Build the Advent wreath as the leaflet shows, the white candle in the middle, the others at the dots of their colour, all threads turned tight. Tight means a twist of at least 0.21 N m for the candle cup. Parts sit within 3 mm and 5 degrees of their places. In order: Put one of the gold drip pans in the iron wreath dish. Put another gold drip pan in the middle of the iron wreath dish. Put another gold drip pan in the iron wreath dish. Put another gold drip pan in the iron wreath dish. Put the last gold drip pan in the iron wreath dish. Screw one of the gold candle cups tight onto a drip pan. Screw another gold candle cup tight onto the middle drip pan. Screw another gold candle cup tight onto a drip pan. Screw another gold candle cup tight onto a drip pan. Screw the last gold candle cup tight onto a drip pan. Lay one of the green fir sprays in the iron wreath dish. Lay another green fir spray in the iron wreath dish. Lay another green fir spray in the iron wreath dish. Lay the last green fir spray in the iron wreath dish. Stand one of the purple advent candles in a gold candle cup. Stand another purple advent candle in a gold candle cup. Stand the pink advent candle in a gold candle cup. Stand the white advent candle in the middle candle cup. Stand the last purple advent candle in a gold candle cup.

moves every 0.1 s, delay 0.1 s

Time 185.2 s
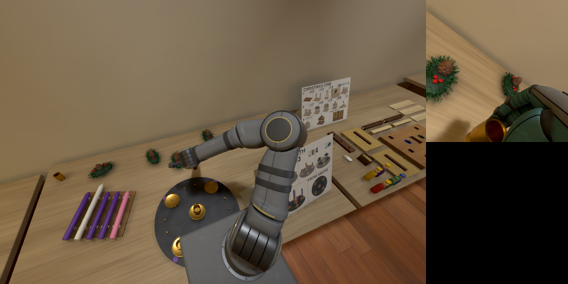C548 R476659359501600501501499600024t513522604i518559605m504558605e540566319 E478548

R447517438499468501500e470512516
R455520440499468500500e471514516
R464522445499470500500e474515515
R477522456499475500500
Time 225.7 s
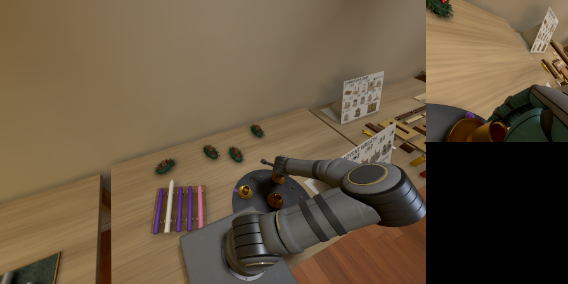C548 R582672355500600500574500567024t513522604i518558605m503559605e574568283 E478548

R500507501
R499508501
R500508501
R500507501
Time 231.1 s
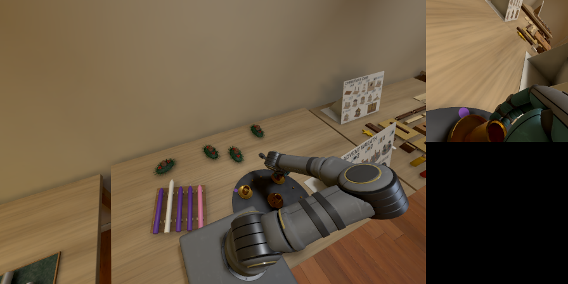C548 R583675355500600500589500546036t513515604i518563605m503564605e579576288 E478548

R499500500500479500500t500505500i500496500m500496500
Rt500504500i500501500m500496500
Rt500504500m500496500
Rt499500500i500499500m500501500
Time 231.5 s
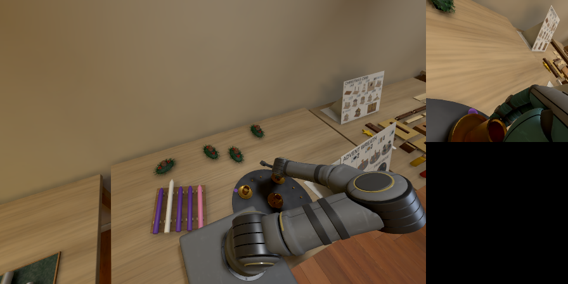C548 R582675355500600500574500567028t513520605i518562605m504560605e578573281 E478548

Rt500505499i500495500m500499500
Rt500510497i500491499m500497499
R500499500500508500500t501510497i500492499
R500499500500521500500e502506512
R500499501500538500500t501510498i499492498m500495499
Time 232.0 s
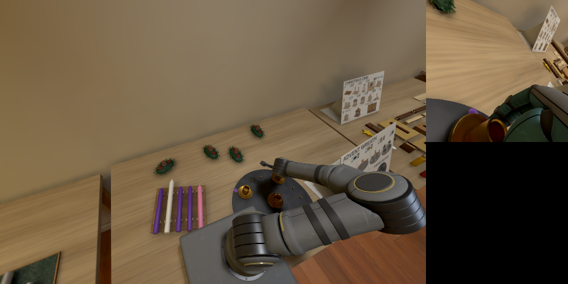C548 R582675355500600500575500566025t513522604i518561605m504560605e578573281 E478548

R500500501500555500500e503517536
R500500501500566500500m500496499
R500500500499572500500t501512497e500527546
R499499499499575499500t502515496i500493498
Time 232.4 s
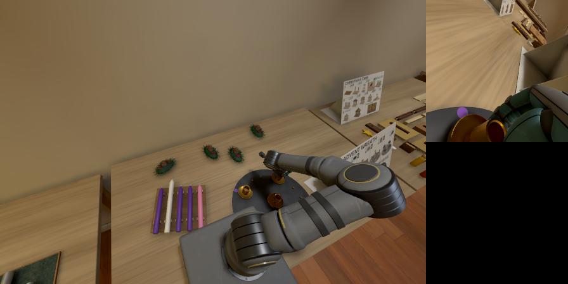C548 R583675355499600501597501522025t512521604i518559605m504558605e579577290 E478548

R499499499499576499500t502516495i500492498m500497499e498533540
R499499499498576499500t503517495i499491498
R499499499499576500500i499491498m500496499
R499499499499575500500
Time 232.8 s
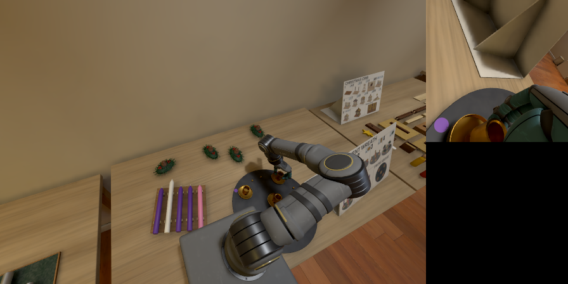C548 R583675355500600501583501444024t512521604i518559605m503558605e579587303 E478548

R499499499499576500500e501530514
R500499499499576500500
R500499499499576501500
R500499499500575501500
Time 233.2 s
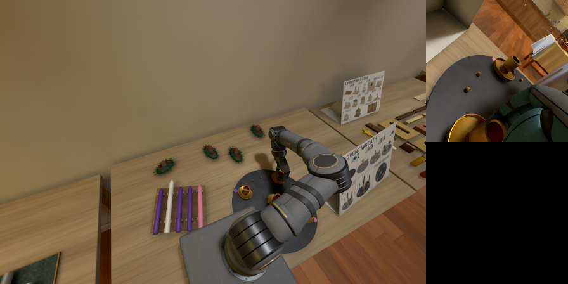C548 R582675355500600501515500401024t513521604i518559605m503557605e578596309 E478548

R500499499500576500500
R500499499500576500500
R499499499500576501500e520504463
R499499499500567501500t501509498i500496499m500499499
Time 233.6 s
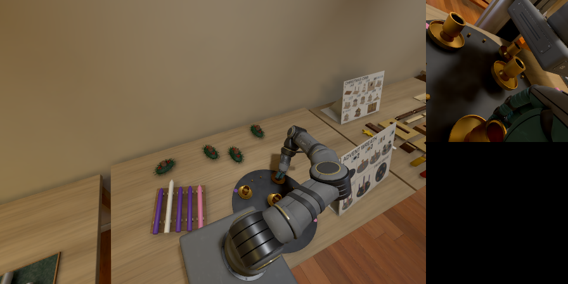C548 R582675355501600500438501422024t513521604i518558605m503557605e581601305 E478548

R499499499500551501500t501500500i500501500m501500500
R499499500500531501500t501499500m500501500
R499499500500514501500t501499500i500502500m500502500
R500499500500497500500t502499500i500503500m500503500
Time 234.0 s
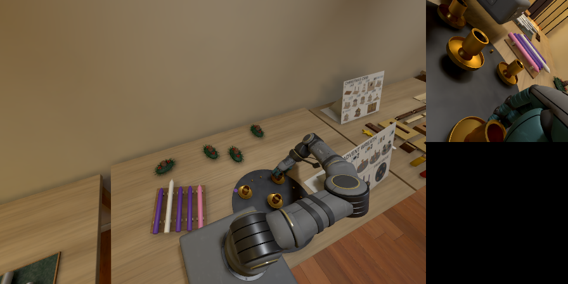C548 R582675355500600500404500472027t512518605i518559605m504557605e586600295 E478548

R500500500500481500500t502499500i500504500m500504500
R500500500500463499500t501496499i500504500m500505500
R500500501501446500500t500496500m500505501
R500500501500434500500t500498500
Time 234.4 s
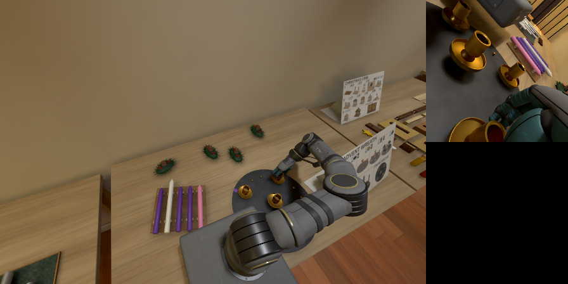C548 R582675355500600500408500460033t513516604i518563605m504561605e585601298 E478548

R499499501500428500500
R499499501500426499500e485490522
R499499500500425499500
R500499500500424499500
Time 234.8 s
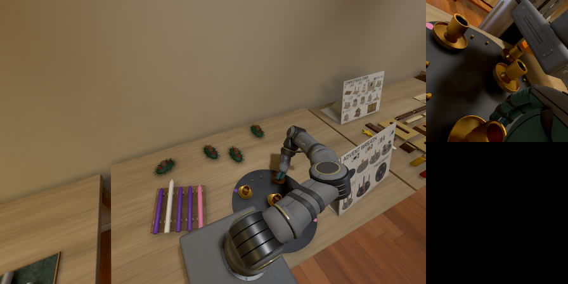C548 R582675355500600501459501409038t513514604i518564605m504564605e580600307 E478548

R500499500499424499500e495477498
R500499501499424499500
R499499501499424500500
R499499500500424500500e502470477
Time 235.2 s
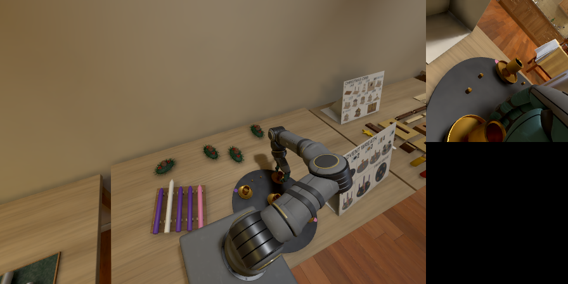C548 R583675355500600500540500408038t513514604i518564605m504564605e578593308 E478548

R499500500500425500500
R499500500500425500500e504470463
R499500500500425500500
R498499500500425500500e502472453
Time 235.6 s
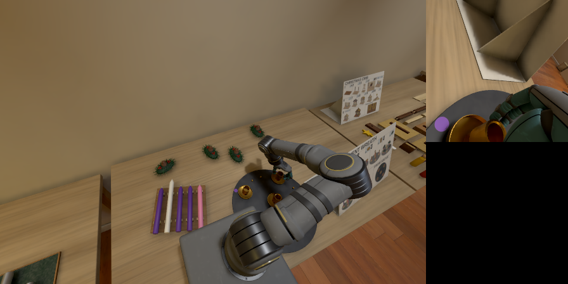C548 R583675355500600500594500467038t513514604i518564605m504564605e579584300 E478548

R498499499500425500500
R498499499500434500500t500506500i500496500m500495500e499480454
R498500499500451500500
R499500499500471500500i500496500m500494500
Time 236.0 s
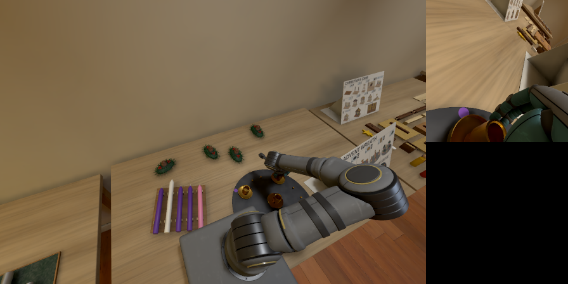C548 R583675355500600500589500546036t513515604i518564605m504564606e579575286 E478548

R500500500501486500500t499504500i500499501m500495500
Rt500501499i500499500m500499499
Rt500506498i500496499m500498498
Rt501512497i499492498m500496498
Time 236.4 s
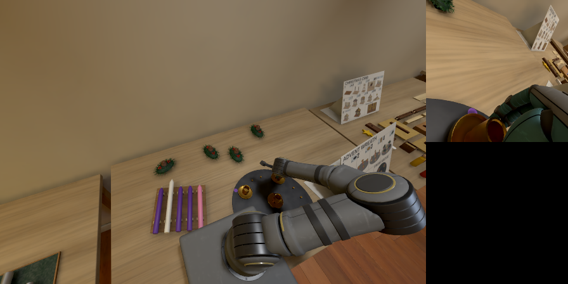C548 R582675355500600500574500567028t513520604i518561606m503559606e578573281 E478548

Rt501514497i499490498m500495499
R500499501500502500500m500494499
R500499501500514500500t501513497i500490498
R500499501500529500500m500494498e502507518
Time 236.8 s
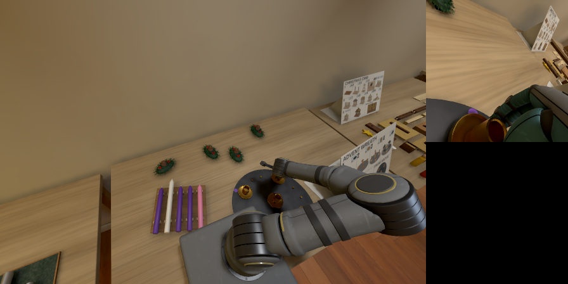C548 R583675355500600500575500566025t513522604i518560605m503559605e579573280 E478548

R500499501500547500500
R500500501500561500500t502514496e502520541
R500499501499570500500
R500499500499574500500e499529547
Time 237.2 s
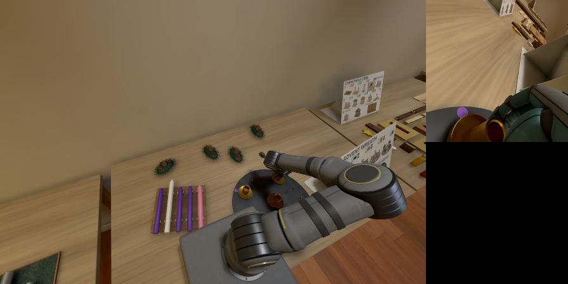C548 R583675355499600501597500522024t512521604i518559605m503558605e579576288 E478548

R499499500498575500500
R499499500498576499500e498533537
R499499500498576499500
R499499499499576499500
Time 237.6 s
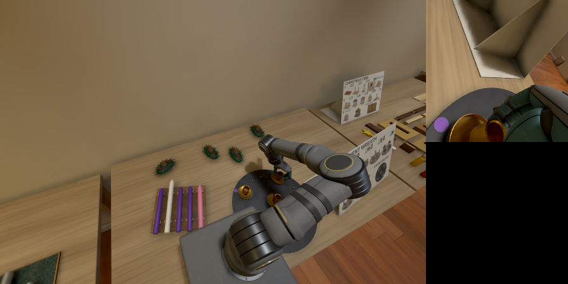C548 R583675355499600501583501444025t512521604i518558605m503557605e579586302 E478548

R499499499499576500500
R499499499499576500500e502529511
R500499499499576500500
R500499499499576500500t503516495m501497499
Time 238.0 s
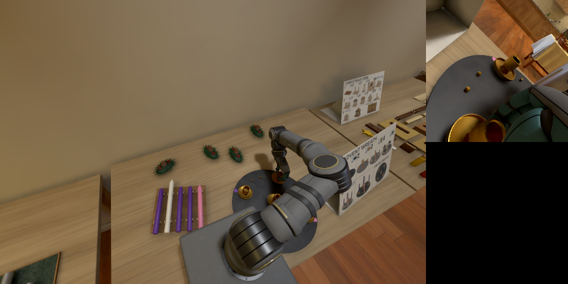C548 R582675355500600501515501401024t512521604i518558605m503557605e578595308 E478548

R500499499499576500500
R500499499500576501500
R500499499500576501500
R500499499500573501500t502512498i499495499m500498500e520503460
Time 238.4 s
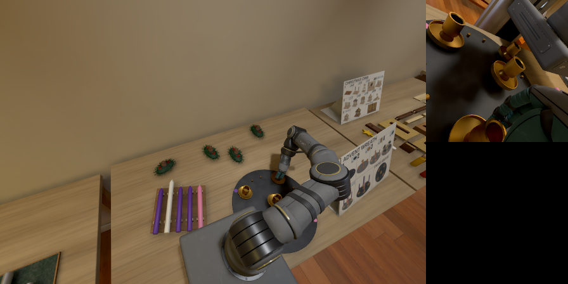C548 R582675355500600500438501422025t513520604i518558605m504557604e581601306 E478548

R500499499500559501500t501504500i500498500m500499500
R499499499500541501500t500499500i500501500m500501500
Rt501499500
R499499500500506500500t501499500i500503500m500502500
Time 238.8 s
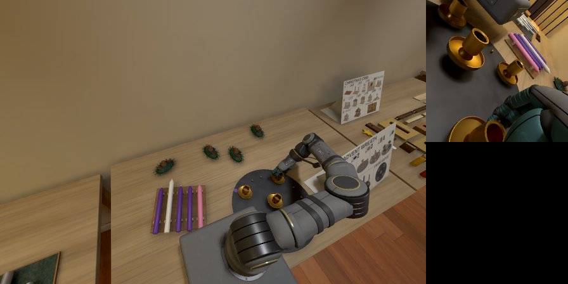C548 R582675355500600500404500472028t511518604i518558605m504558605e586601296 E478548

R500499500500489500500t501499500i500503500m500503500
R500499500500473500500t501497500i500504500m500504500
R500500500500454500500
R499500501500440500500m500503500
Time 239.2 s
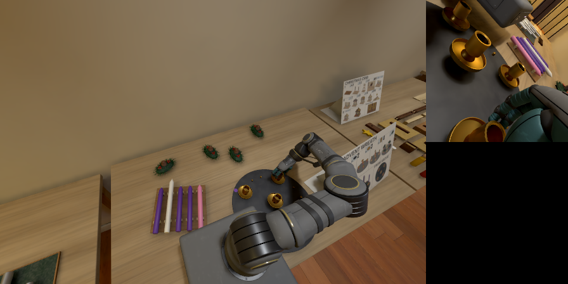C548 R583675355500600500408500460033t512516604i518562605m504561605e586601296 E478548

R499500501500430500500i500502500m500503500
R499500501500426499500
R500499500500424499500
R500499500500424499500e491484510
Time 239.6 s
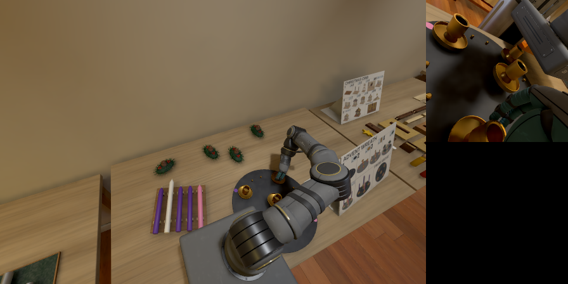C548 R582675355500600501459501409037t512514604i518564605m504564605e581601306 E478548

R499499501499424499500
R499499501499424499500i499500500
R499499501500424499500
R499499500500425500500e501470480
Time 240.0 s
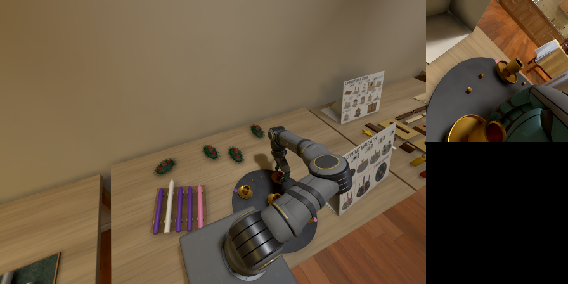C548 R583675355500600501540501408038t512514604i518564605m504564605e578595308 E478548

R500499500500425500500
R499499500499425500500e504470467
R499500500500425499500
R498500500500425499500e503471455
